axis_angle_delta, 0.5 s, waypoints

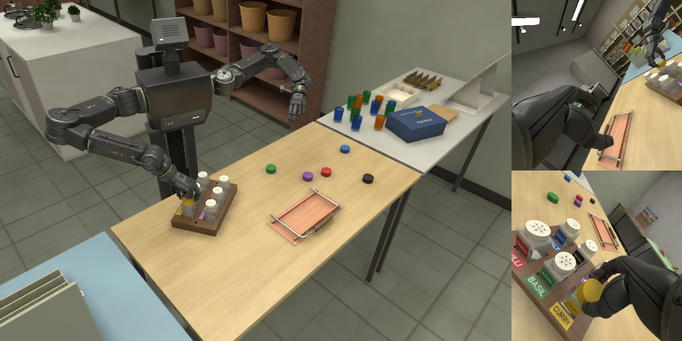R 475 -125 107, 0 0 -100, 54 84 0, 37, tips 13 14 105, 20 64 105, 5 64 105, -8 34 54, -18 32 49. L 400 358 252, 38 -33 -86, -66 55 -50, 49, tips 13 -8 105, 20 -70 105, 5 -70 105, -8 -34 55, -17 -32 50. Base. Camera 1409 -392 970, -68 40 -61, 49 87 2

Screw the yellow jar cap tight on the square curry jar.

right position: 0.0 0.0 -0.7; rotation: 0.00 0.00 -1.00 27.4; gripper: 2.1; thumb: 0.2 2.6 -0.7; index: -0.1 -1.3 -0.3; middle: 0.0 -1.4 -0.4; ring: 0.0 0.0 -0.3; little: 0.1 0.0 -0.4
left position: 0.0 0.1 0.0; rotation: -0.22 0.98 -0.01 0.1; gripper: 4.9; thumb: 0.0 0.1 0.0; index: 0.0 0.0 0.0; middle: 0.0 -0.1 0.0; little: 0.0 0.0 0.0
base: 0.0 0.0 0.0
